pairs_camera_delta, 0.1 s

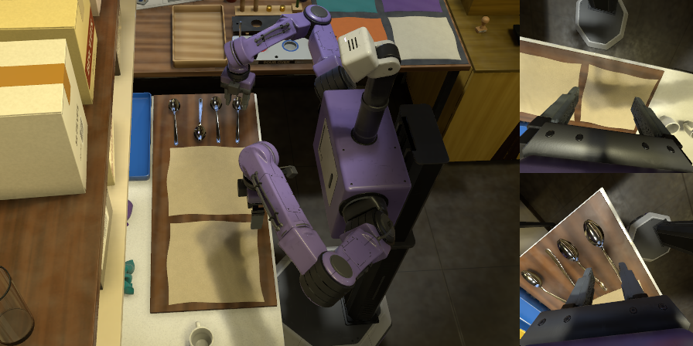R -71 -222 1949, -6 59 81, 95 29 -14, 45. L -14 91 1618, -6 58 81, 10 81 -58, 94. Base. Camera 1540, 6 -59 -81

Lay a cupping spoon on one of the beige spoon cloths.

R: position x=+1 y=+10 z=+22 rotation rx=+0.7 ry=-7.0 rz=-9.7 grip=-5 | L: position x=+0 y=+0 z=+0 | base forward=+0 left=+0 turn_left=+0.0
